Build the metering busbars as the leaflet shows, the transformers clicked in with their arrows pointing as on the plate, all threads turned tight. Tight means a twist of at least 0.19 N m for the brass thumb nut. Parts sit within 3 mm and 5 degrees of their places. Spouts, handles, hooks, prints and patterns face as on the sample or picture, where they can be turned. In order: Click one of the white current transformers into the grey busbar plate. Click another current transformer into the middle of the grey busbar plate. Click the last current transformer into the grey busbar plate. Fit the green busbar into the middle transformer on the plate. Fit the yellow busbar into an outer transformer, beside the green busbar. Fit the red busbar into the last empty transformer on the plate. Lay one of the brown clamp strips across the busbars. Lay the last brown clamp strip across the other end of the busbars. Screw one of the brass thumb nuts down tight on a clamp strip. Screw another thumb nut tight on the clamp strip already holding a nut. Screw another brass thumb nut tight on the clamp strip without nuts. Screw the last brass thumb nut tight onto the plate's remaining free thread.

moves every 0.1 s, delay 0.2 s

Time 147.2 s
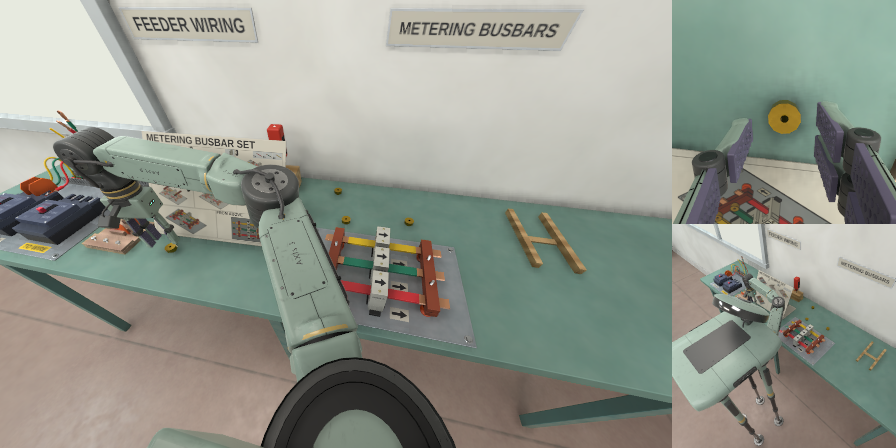C545 R385608352500600500400500503046e472560332 E512545

hold
R500505500500496500500
R499510501500493500500
R500515501500493500500
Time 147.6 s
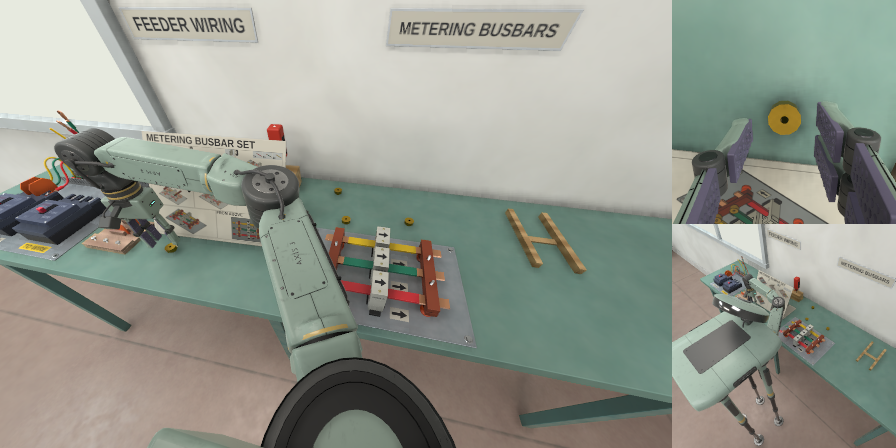C545 R385609352500600500400500501046e472561332 E512545

R500515500500496500500
R500513500
R500509500
hold
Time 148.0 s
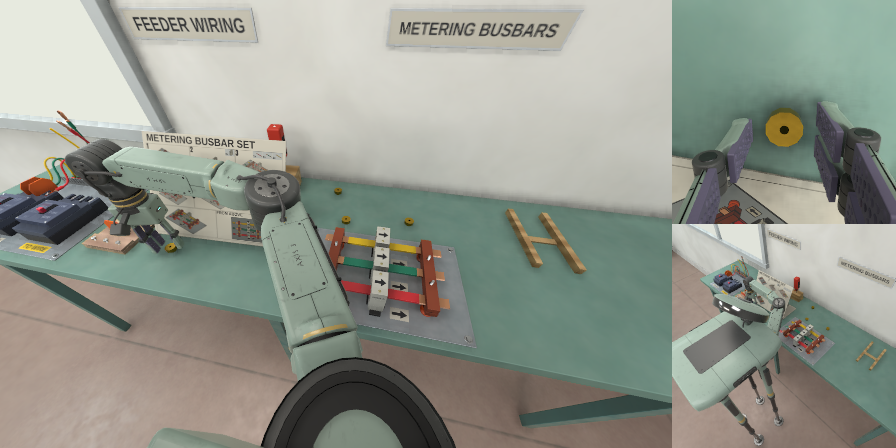C545 R385615352500600500400500494046e473564333 E512545

hold
R500500500500500500468
hold
hold
